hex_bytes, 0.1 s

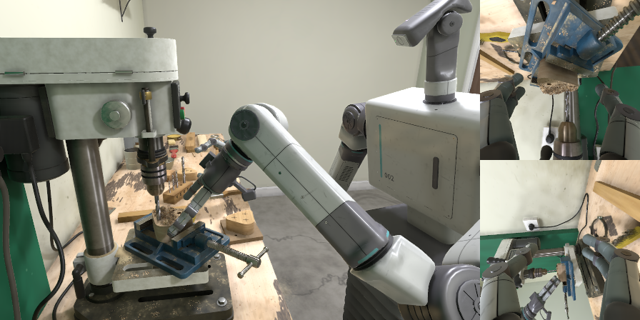R -120 310 888, -83 10 -55, 8 99 6, 70, tips 0 -44 146, 12 43 146, -12 43 147. L -112 293 548, -65 75 7, -11 0 -99, 112, tips 0 65 145, 12 -64 147, -12 -64 147. Camera 1338, 0 32 95, 100 1 0

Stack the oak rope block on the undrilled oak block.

8008008008008008007288008008008008008008008008007F480282A8008008001F28007D2800800822801800822801
